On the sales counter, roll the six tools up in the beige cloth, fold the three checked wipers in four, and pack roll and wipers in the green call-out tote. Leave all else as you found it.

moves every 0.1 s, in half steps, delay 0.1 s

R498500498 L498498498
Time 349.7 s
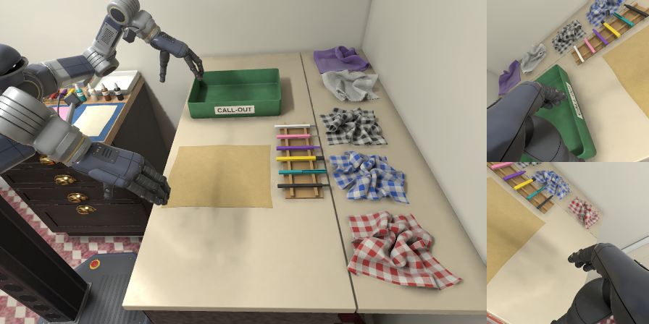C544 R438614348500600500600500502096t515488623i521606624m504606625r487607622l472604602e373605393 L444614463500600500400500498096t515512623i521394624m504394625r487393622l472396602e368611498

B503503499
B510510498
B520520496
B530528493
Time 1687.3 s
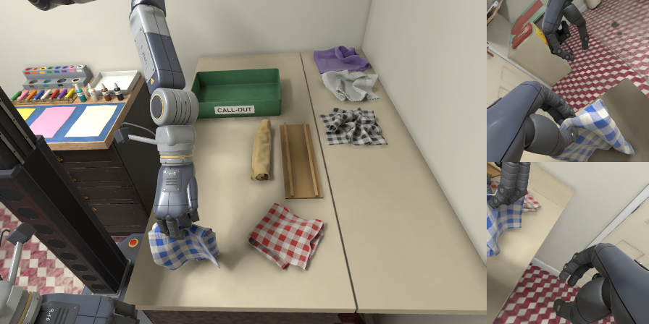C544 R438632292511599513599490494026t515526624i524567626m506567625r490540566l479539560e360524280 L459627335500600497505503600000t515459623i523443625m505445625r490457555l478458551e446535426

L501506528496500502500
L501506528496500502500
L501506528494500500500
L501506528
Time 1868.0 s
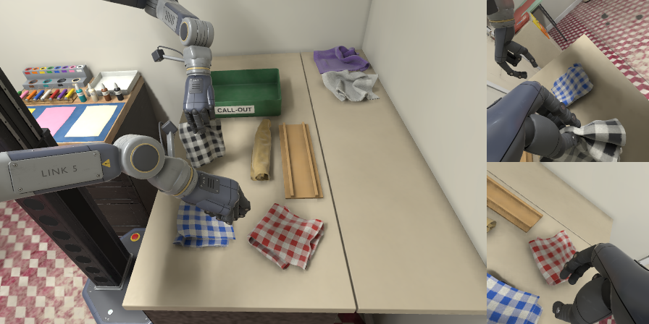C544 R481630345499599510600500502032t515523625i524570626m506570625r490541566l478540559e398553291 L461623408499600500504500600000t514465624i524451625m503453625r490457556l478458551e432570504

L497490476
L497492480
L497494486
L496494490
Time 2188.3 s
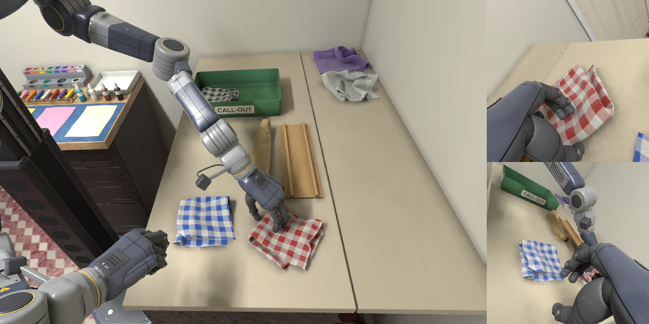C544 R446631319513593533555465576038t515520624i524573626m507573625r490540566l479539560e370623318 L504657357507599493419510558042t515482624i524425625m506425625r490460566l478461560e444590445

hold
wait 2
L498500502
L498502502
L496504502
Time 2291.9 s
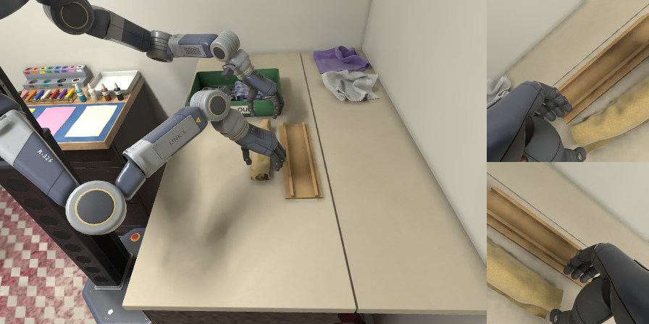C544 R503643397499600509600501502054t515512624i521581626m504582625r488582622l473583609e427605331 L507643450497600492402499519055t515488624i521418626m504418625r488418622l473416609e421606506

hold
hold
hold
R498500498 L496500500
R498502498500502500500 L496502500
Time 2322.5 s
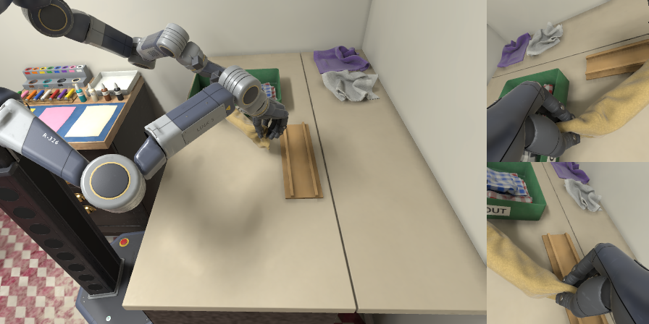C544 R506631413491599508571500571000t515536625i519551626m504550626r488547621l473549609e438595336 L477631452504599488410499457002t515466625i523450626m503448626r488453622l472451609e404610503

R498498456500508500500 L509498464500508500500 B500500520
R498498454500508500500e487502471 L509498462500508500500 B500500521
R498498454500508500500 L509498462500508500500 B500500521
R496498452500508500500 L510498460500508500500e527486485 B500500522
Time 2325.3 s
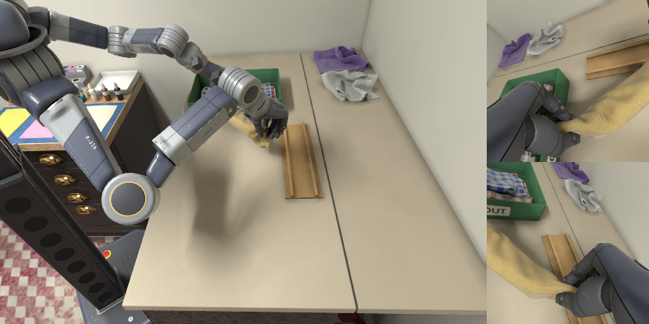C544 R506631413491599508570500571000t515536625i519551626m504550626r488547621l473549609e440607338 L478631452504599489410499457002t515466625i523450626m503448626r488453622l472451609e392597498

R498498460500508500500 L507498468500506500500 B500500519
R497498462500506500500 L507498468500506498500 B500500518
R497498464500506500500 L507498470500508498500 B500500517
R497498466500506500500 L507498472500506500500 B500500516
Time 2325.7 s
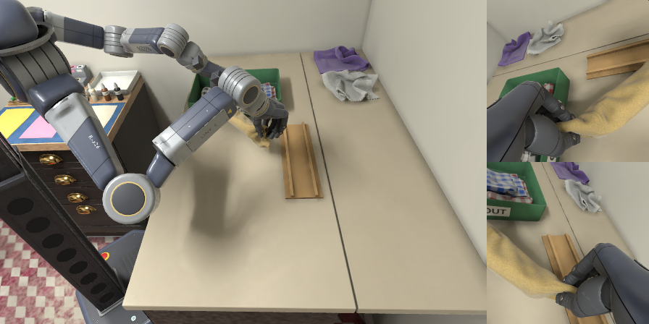C544 R506631413491599508570500571000t515536625i519551626m504550626r488547621l473549609e439609341 L477631452505599488410499457002t515466625i523450626m503448626r488453622l472451609e390595496

R495498468498506500500 L505498474500506500500 B500500515
R495498468498506500500 L505498476500506498500 B500500515
R497498472500504500500e489498486 L503498476500506498500 B500500514
R497496474500504500500 L503498478500504500500 B500500512
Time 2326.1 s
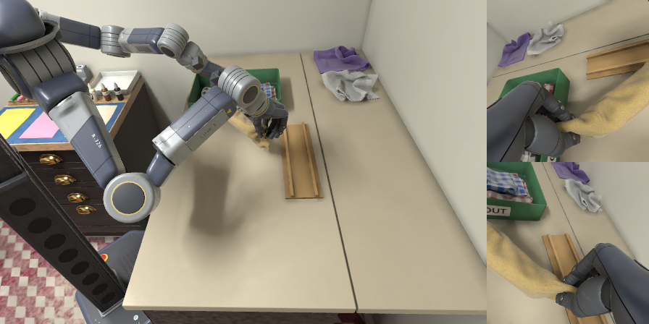C544 R506631413491599508570500571000t515536625i519551626m504550626r488547621l473549609e439610342 L478631453505599488410500457002t515466625i523450626m503448626r488453622l472451609e388595494

R497496474500504500500 L503498478500504500500 B500500511
R497498478500504500500 L503498482500504500500 B500500511
R499498480500504500500 L503498484500504500500 B500500510
R497498482500504500500 L503498486500504500500 B500500508
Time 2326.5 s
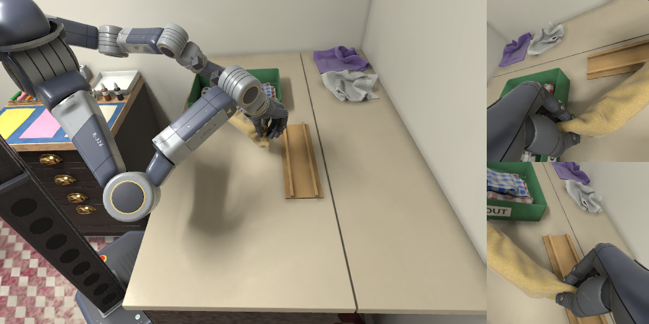C544 R505631413491599508570500571000t515536625i519551626m504550626r488547621l473549609e439610343 L477631452505599489410499457002t515466625i523450626m503448626r488453622l472451609e387594493

R497498484 L500498488 B500500507
R497498486500502500500 L500498488500502500500 B500500507
R496498490500502500500 L500498490 B500500506
R496498492500502500500 L498498494500502498500 B500500504
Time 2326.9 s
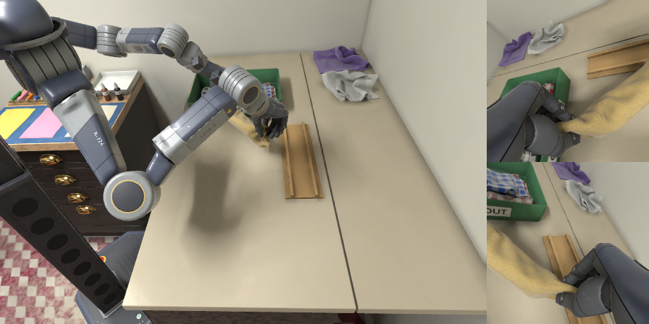C544 R506631413491599508570500571000t515536625i519551626m504550626r488547621l473549609e438611344 L477631453504599489410499457002t515466625i523450626m503448626r488453622l472451609e387593492

R498498494 L498496496 B500500503
R498498496 Le504492500
L498498498
hold
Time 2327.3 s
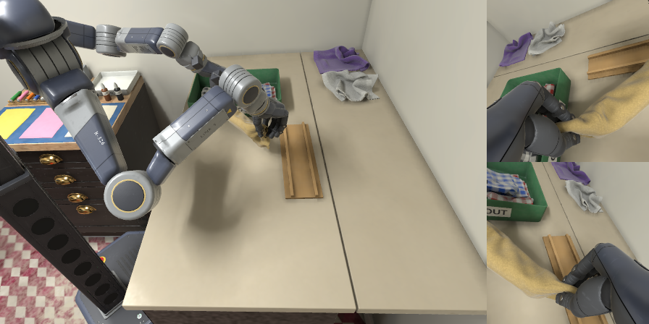C544 R506631413491599508570500571000t515536625i519551626m504550626r488547621l473549609e438611344 L477631453505599489410500457002t515466625i523450626m503448626r488453622l472451609e386592492

R496498500
hold
hold
hold
hold
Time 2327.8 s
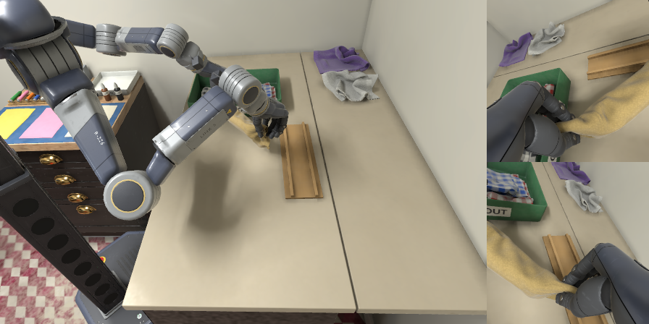C544 R506631413491599508570500571000t515536625i519551626m504550626r488547621l473549609e438611344 L478631453505599489410500457002t515466625i523450626m503448626r488453622l472451609e386593492

hold
hold
hold
hold
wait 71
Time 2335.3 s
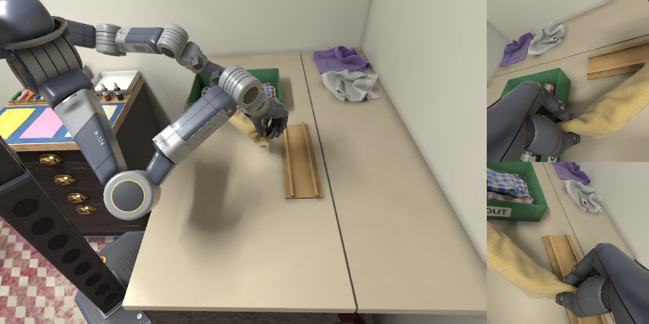C544 R506631413491599508570500571000t515536625i519551626m504550626r488547621l473549609e438611344 L478631453505599489410500457002t515466625i523450626m503448626r488453622l472451609e386593492

hold
hold
hold
hold
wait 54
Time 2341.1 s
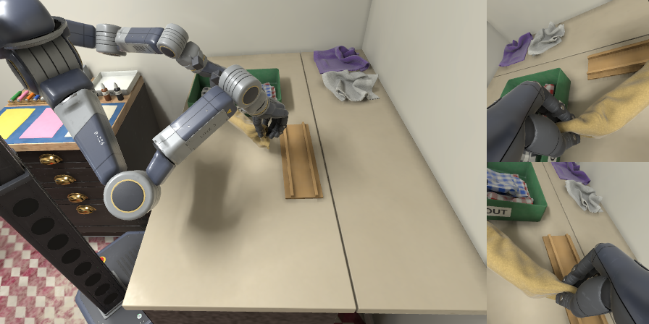C544 R506631413491599508570500571000t515536625i519551626m504550626r488547621l473549609e438611344 L478631453505599489410500457002t515466625i523450626m503448626r488453622l472451609e386593492

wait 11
R498498502
R498496504500498500500 L494498502500498500500
R498496508500496500500 L492496504500496500500
R500496512500494500500 L492496506500494500500
R499494514500492500500 L490496508500494500500
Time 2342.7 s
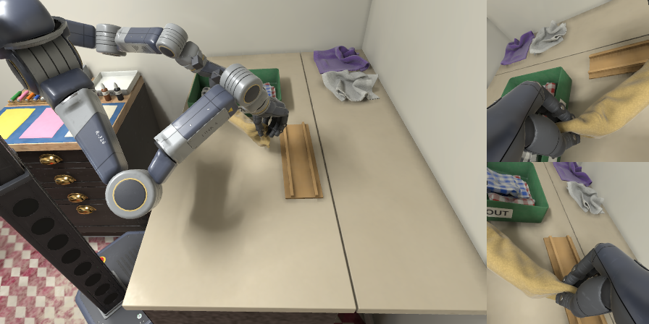C544 R506631415491599508568501573000t515536625i519551626m504550626r488547621l473549609e439611345 L477630453505599489411500455002t515466625i523450626m503448626r488453622l472451609e386593493

R499494518498490500500 L488496510498492500500
R501494520498490500500 L486494509498490502500
R501494524500490500500 L486494509500490502500
R501494524500488500500 L486494509500488500500
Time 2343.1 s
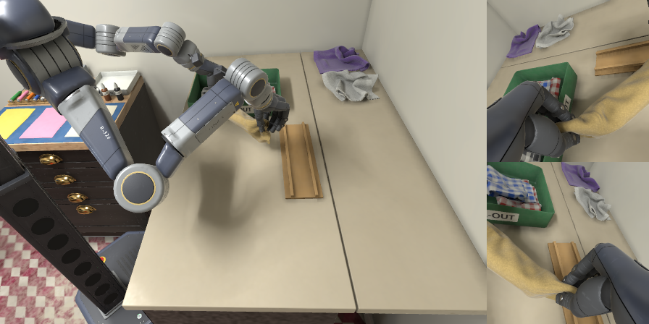C544 R507630419490599506563502578000t515536625i519551626m504550626r488547621l473549609e443609346 L475630455505599488414498449002t514466625i523450626m503448626r488453622l472451609e386593493

R501492524500488500500 L486494509500488500500
R501492524500488500500 L486494509500488502500
R501494524498488500500 L486494509498488502500
R499494524498488500500 L486494507498490500500
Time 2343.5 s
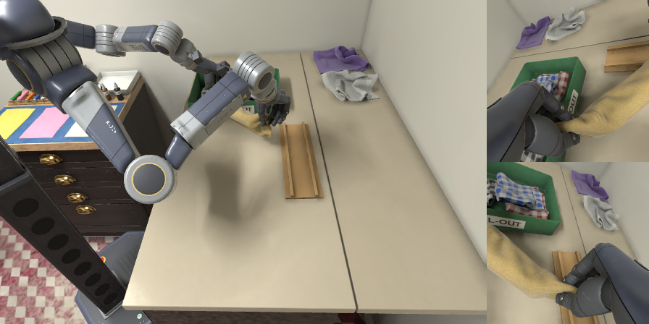C544 R508629424489599505555502583000t515536625i519551626m504550626r488547621l473549609e448606349 L472629457505599488419498441002t514466625i523450626m503448626r488453622l472451609e385594494

R499494524500490500500 L486494509500490500500
R499494524500490500500 L486494509500488500500
R501494524500488500500 L486494509500488500500
R501492526500488498500 L486494507498488500500
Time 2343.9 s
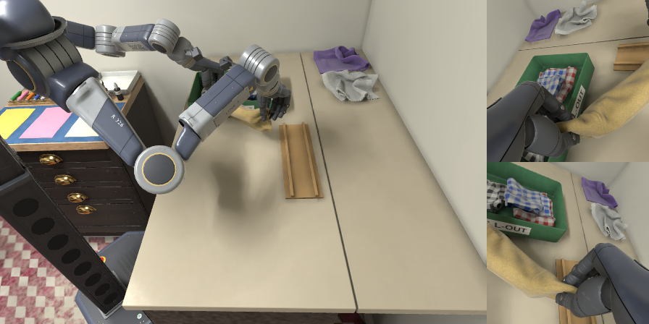C544 R508628430488599503548503588000t515536625i519551626m504549626r488547621l473549609e452604352 L470628459507599488425497434002t514466625i523450626m503448626r488453622l472451609e384594494

R499492526498488498500 L488494508498488502500
R497494526498488500500 L488496508500490502500
R499494526500488500500 L488494508500490500500
R499494524500490500500e521482517 L488494510500488500500
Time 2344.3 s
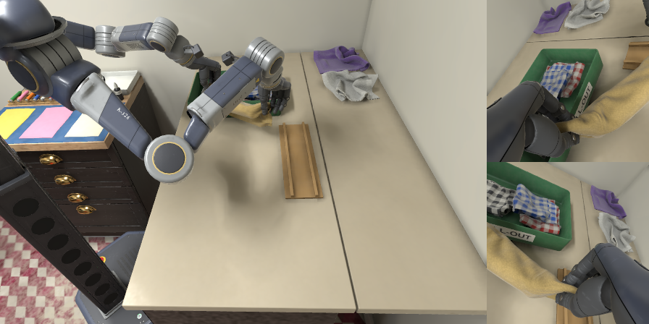C544 R509627435488599501539504592000t516536625i519551626m504549626r488547621l473549609e456601356 L468627461507599488431496428002t514466625i523450625m503448626r488453622l472451609e384594494

R497494524498488500500 L488494508498488500500
R497494526498488500500 L488494506498490500500e502494504
R497494528500490500500 L488496508500490500500
R499494526500490500500 L488496510500488502500
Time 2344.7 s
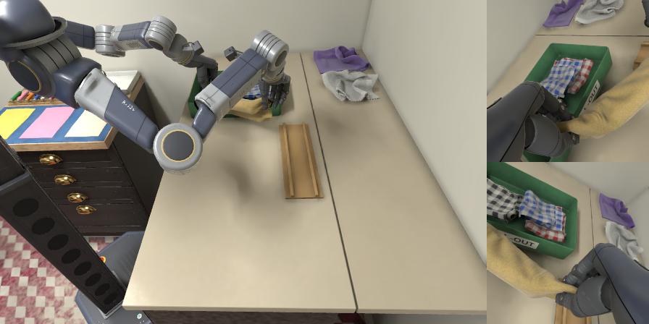C544 R509626441488599499531505595000t516536625i519551626m504549626r488547621l473549609e460598360 L466626463508599488437495422002t513466625i523450625m503448626r488453622l472451609e384594495

R497494526498488498500 L488496510498488502500
R495496526498490498500 L490496510498490500500
R495498528498490500500 L490496510498492500500
R497496528498490500500 L490498512498490502500
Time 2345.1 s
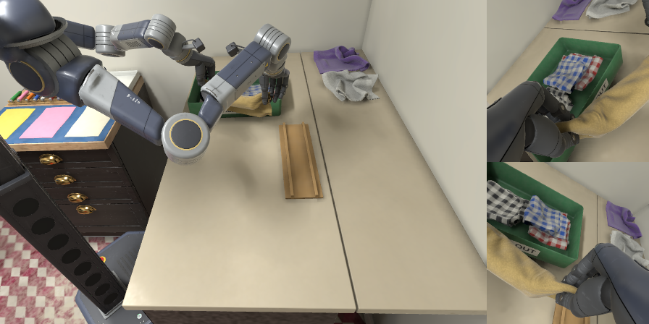C544 R509626447489599497524506597000t516536625i519551626m504549626r488547621l473549609e464596365 L464626465508599487444494417002t513466625i523450625m503448626r488453622l472451609e384594495

R497498528498492500500 L489500514498490502500
R495498528498492500500 L491500514498492502500
R495498528498492500500 L491498514498492500500
R495498528498492500500 L489498514498490500500
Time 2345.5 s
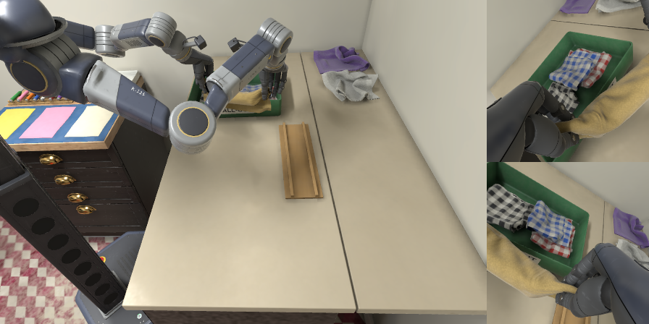C544 R509626453489599494517508598000t516536625i519551626m504549626r488547621l473549609e466594371 L463626468508599486450492414002t513466625i523450625m503448626r488453622l472451609e383595496

R495498528498490498500 L490498512498490502500
R495498528496490498500 L492498512498490502500
R495498528496492500500 L492498512498490500500
R495498530498492500500 L491500514498492500500
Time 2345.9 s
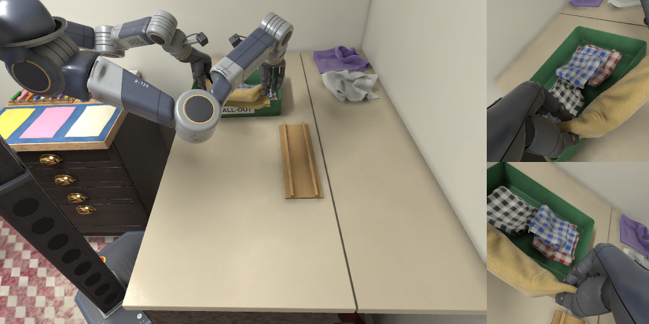C544 R508626459490599491510510599000t516536625i519551626m504549626r488547621l473549609e469591377 L461626470508599485457490410002t513466625i523450625m503448626r488453622l472451609e383595496

R495498530498492498500 L491500514498492502500
R495498528498492498500 L491498514498490502500
R495498528498492500500 L492498512498490500500
R493498528498492500500 L492500512498492500500
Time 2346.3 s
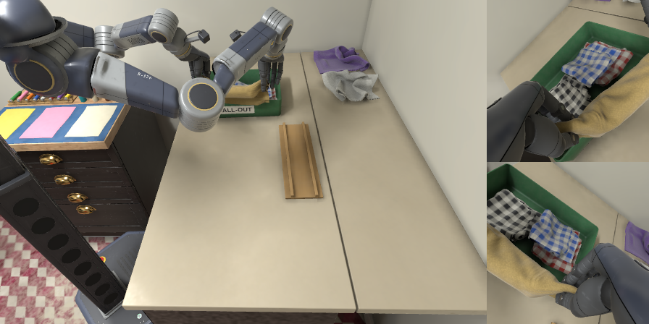C544 R508626466491599489503512599000t516536625i519551626m504549626r488547621l473549609e470589384 L460626473508598484464488408002t513466625i523450625m503448626r488453622l472451609e382596497

R493500526498492500500e505482530 L492500512498494500500
R495502524498492498500 L493502514498494500500
R495502522498494498500 L493502514498494500500
R493504520498496500500 L496504512498496502500
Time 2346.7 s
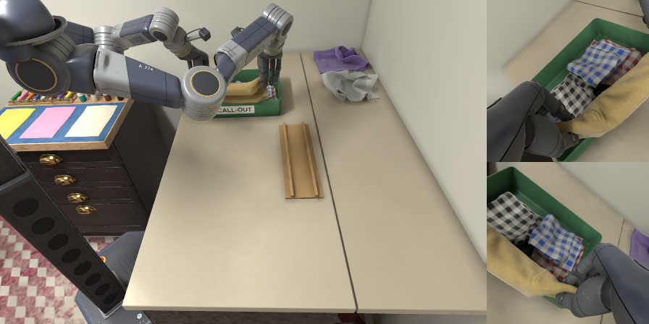C544 R507627472492599486497514599000t516536625i519551626m504549626r488547621l473549609e471586390 L459627476509598483468487406002t512466625i523450625m503448626r488453622l472451609e381596497

R495504518498496500500 L496506512498496502500
R497506518 L496508512498496500500
R497506516498498500500 L495508514498498500500
R495508516496498500500 L495508514498500500500
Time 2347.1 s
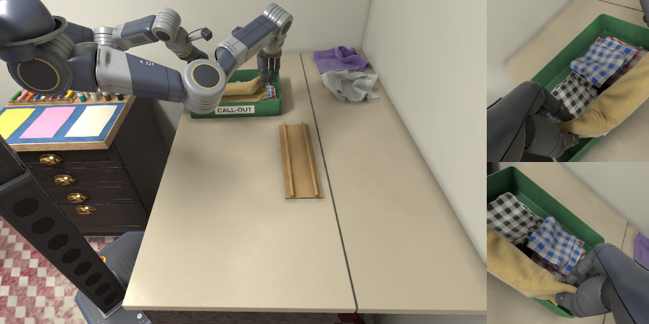C544 R507628476492598485495515599000t516536625i519551626m504549626r488547621l473549609e471584395 L459628479509598482471485405002t512466625i523451625m503448626r488453622l472451609e380597498

R495508516 L496508512498498500500
R496508512498498498500 L496508510498498500500
R496508510 L498508508
R496510508 L498510506
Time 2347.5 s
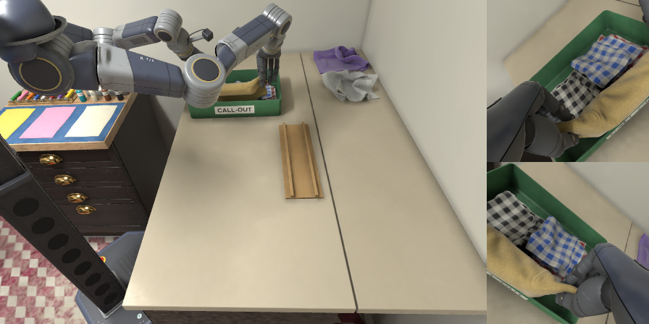C544 R507631479492598482494517598000t516536625i519551626m504549626r488547621l473549609e471584400 L459631482509598480472483405002t512466625i523451625m503448626r488453622l472451609e378598499

R496510506 L496510506
R496510504500498500500 L496510504498498500500e498498506
R496510502 L496512502
R496512500 L498512502
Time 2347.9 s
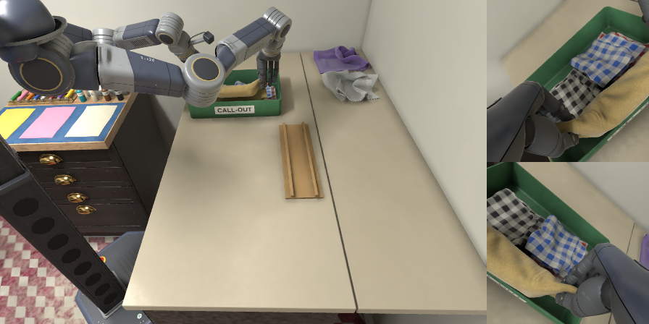C544 R507633480492598482493517598000t516536625i519551626m504549626r488547621l473549609e470584402 L459633482509598480473483405002t512466625i523451625m503448626r488453622l472451609e378599500

R498512500 L496512502
R498510500 L496512500
R496510500 L496512500
R496512500 L496512500
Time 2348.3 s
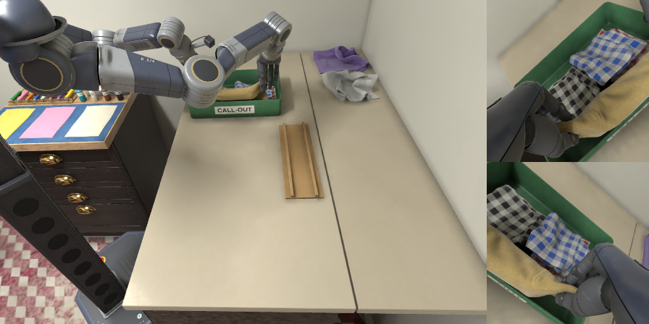C544 R507636480492598482493517598000t516536625i519551626m504549626r488547621l473549609e470585402 L459636483509597479473482405002t512466625i523451625m503448626r488453622l472451609e377600500

R496512500 L498512502
R496510500 L498510502
R496508500 L496508500
R494506500 L496508500
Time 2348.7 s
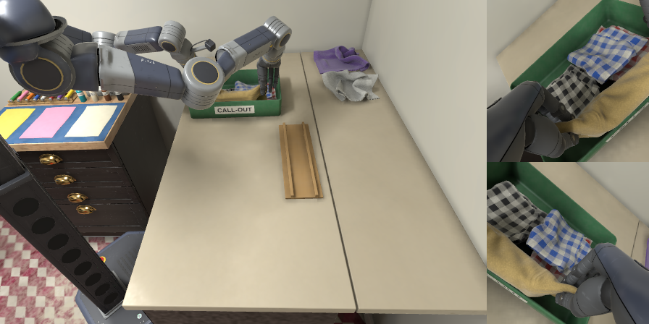C544 R507639480492598482493517598000t516536625i519551626m504549626r488547621l473549609e469587403 L459639483509597479473482405002t512466625i523451625m503448626r488453622l472451609e376601499

R494504500 L496506500
R496502500 L496502500
L498500500
R496500500 L498500500
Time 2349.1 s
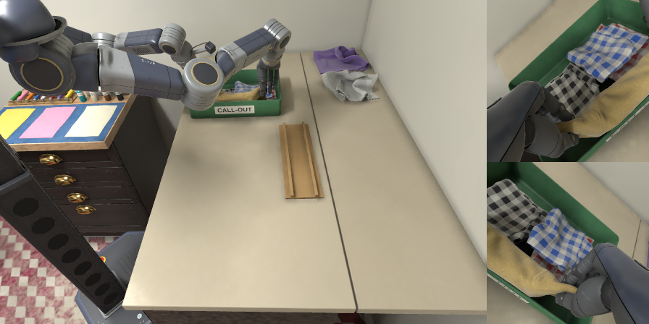C544 R507641481492598482493517598000t516536625i519551626m504549626r488547621l473549609e469587403 L459641483509597480473483405002t512466625i523451625m503448626r488453622l472451609e376602499

hold
hold
R496496500
hold
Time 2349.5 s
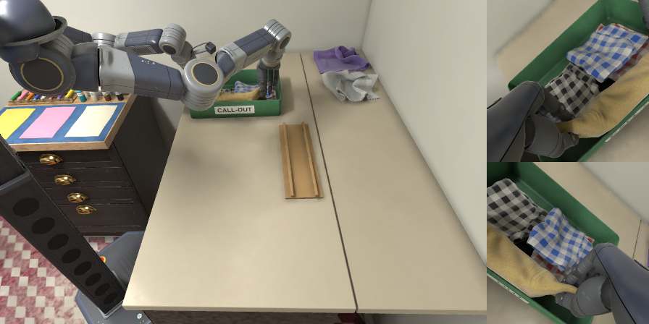C544 R507641481492598482493517598000t516536625i519551626m504549626r488547621l473549609e469587403 L459641483509597479473483405002t512466625i523451625m503448626r488453622l472451609e376602499

hold
R496496500 L496498502
R494496502 L494498502
L494498502
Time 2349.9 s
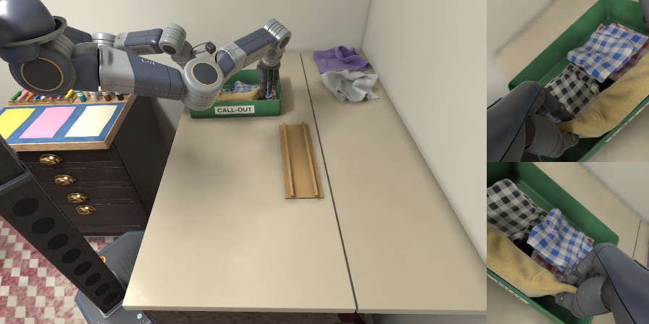C544 R507641481492598482493517598000t516536625i519551626m504549626r488547621l473549609e469587403 L459641483509597479473482405002t512466625i523451625m503448626r488453622l472451609e376602499

hold
hold
hold
hold
hold
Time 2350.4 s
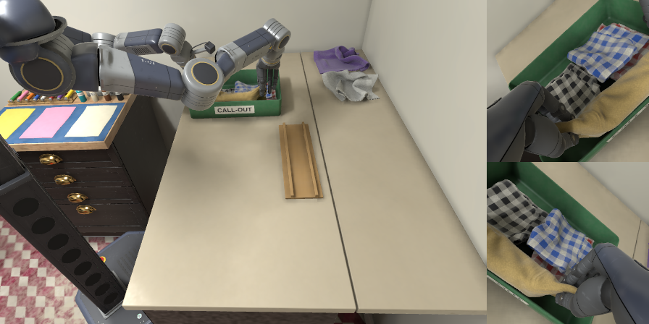C544 R507641481492598482493517598000t516536625i519551626m504549626r488547621l473549609e469587403 L459641483509597479473483405002t512466625i523451625m503448626r488453622l472451609e376602499

hold
hold
hold
hold
hold
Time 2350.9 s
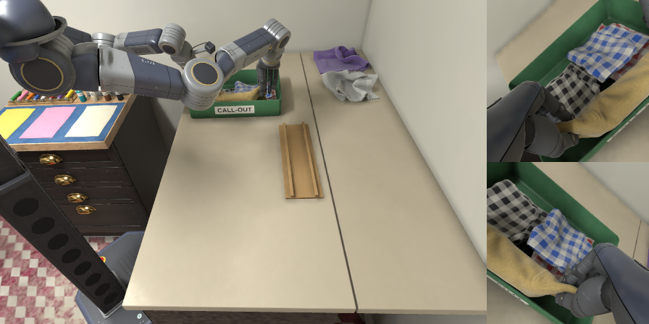C544 R507641481492598482493517598000t516536625i519551626m504549626r488547621l473549609e469587403 L459641483509597479473483405002t512466625i523451625m503448626r488453622l472451609e376602499

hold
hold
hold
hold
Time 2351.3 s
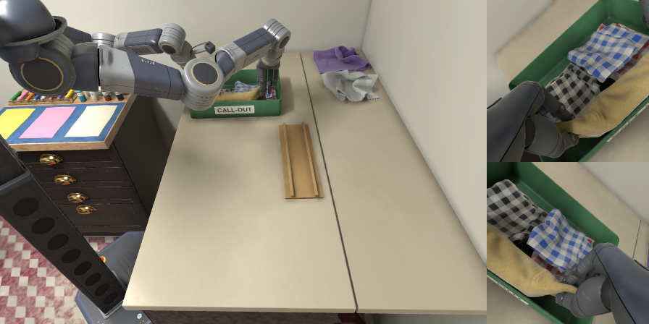C544 R507641481492598482493517598000t516536625i519551626m504549626r488547621l473549609e469587403 L459641483509597479473483405002t512466625i523451625m503448626r488453622l472451609e376602499

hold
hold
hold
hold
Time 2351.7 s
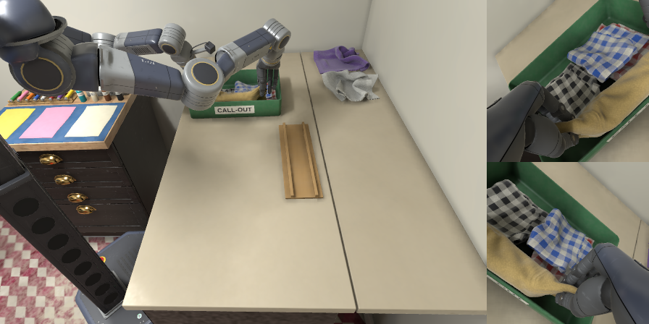C544 R507641481492598482493517598000t516536625i519551626m504549626r488547621l473549609e469587403 L459641483509597479473483405002t512466625i523451625m503448626r488453622l472451609e376602499

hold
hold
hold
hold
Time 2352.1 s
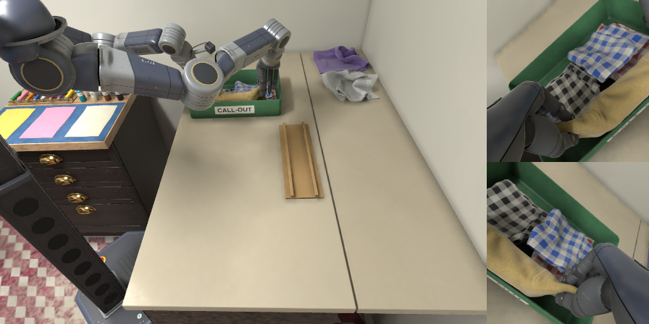C544 R507641481492598482493517598000t516536625i519551626m504549626r488547621l473549609e469587403 L459641483509597479473483405002t512466625i523451625m503448626r488453622l472451609e376602499

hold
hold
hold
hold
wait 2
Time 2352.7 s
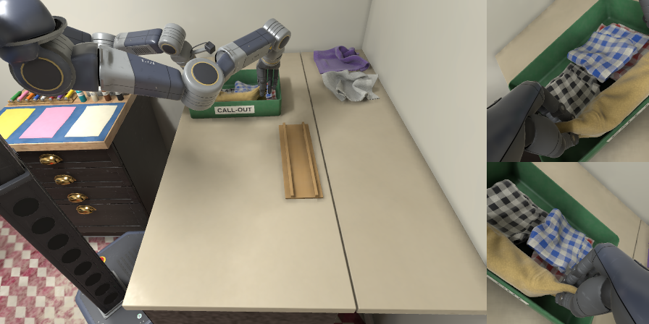C544 R507641481492598482493517598000t516536625i519551626m504549626r488547621l473549609e469587403 L459641483509597479473483405002t512466625i523451625m503448626r488453622l472451609e376602499

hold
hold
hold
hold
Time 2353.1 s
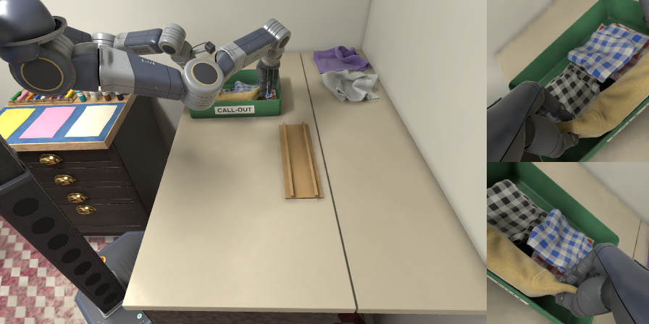C544 R507641481492598482493517598000t516536625i519551626m504549626r488547621l473549609e469587403 L459641483509597479473483405002t512466625i523451625m503448626r488453622l472451609e376602499

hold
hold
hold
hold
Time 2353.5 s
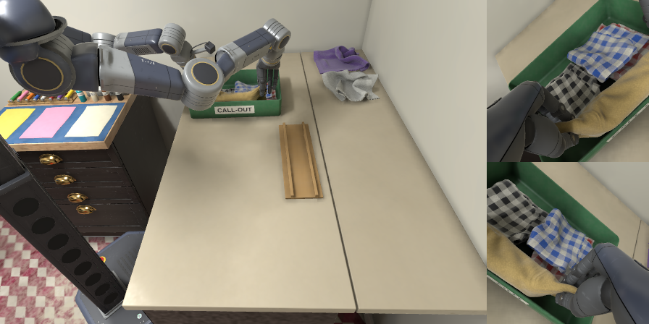C544 R507641481492598482493517598000t516536625i519551626m504549626r488547621l473549609e469587403 L459641483509597479473483405002t512466625i523451625m503448626r488453622l472451609e376602499

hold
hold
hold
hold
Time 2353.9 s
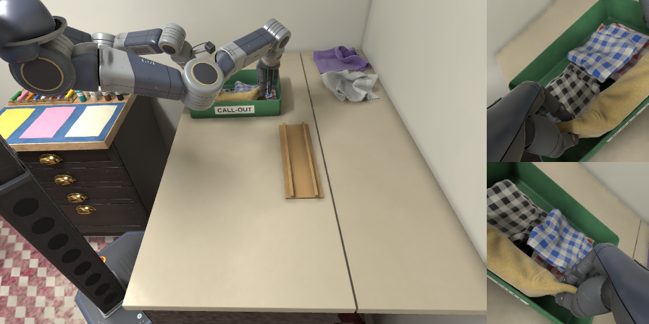C544 R507641481492598482493517598000t516536625i519551626m504549626r488547621l473549609e469587403 L459641483509597479473483405002t512466625i523451625m503448626r488453622l472451609e376602499

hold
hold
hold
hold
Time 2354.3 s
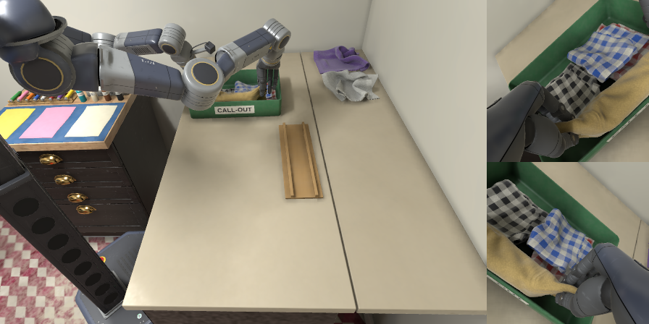C544 R507641481492598482493517598000t516536625i519551626m504549626r488547621l473549609e469587403 L459641483509597479473483405002t512466625i523451625m503448626r488453622l472451609e376602499

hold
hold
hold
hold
